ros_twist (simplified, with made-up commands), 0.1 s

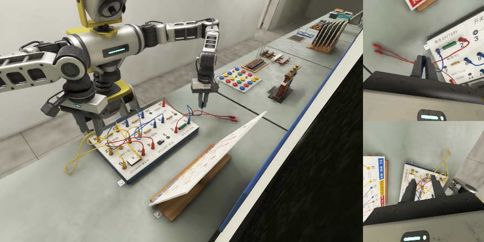R 346 -259 1045, 0 -1 -100, -87 -50 0, 38. L 424 214 948, 10 0 -100, -67 -74 -7, 11. Base. Camera 779 -411 1470, -44 60 -67, 74 66 11

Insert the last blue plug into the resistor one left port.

right_twist: {linear: {x: 0.000, y: 0.000, z: 0.000}, angular: {x: 0.00, y: 0.00, z: 0.00}}
right_gripper: {position: 0.038}
left_twist: {linear: {x: -0.164, y: -0.072, z: 0.013}, angular: {x: 0.66, y: 0.67, z: -0.44}}
left_gripper: {position: 0.000}
cmd_vel: {linear: {x: 0.000, y: 0.000}, angular: {z: 0.00}}
